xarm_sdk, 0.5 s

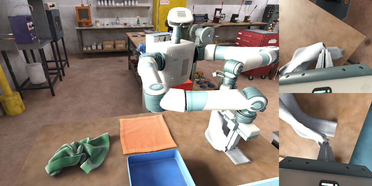R 675 -202 941, -8 3 -100, 95 -31 -8, 3. L 469 28 939, 2 -7 -100, -30 95 -7, 3. Base. Camera 913 -808 1499, -75 45 -49, 52 86 0
right.set_servo_cartesian([674.5, -202.2, 941.4, -175.3, -0.4, 71.8])
right.set_gripper_position(22)
left.set_servo_cartesian([469.3, 28.4, 939.3, -175.8, 0.0, -162.3])
left.set_gripper_position(21)
base.move(0.0, 0.0, 0.0)

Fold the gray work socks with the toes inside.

right.set_servo_cartesian([696.0, -140.6, 896.5, -175.9, -0.5, 71.0])
right.set_gripper_position(0)
left.set_servo_cartesian([492.8, 96.8, 895.2, -175.7, 0.0, -163.2])
left.set_gripper_position(6)
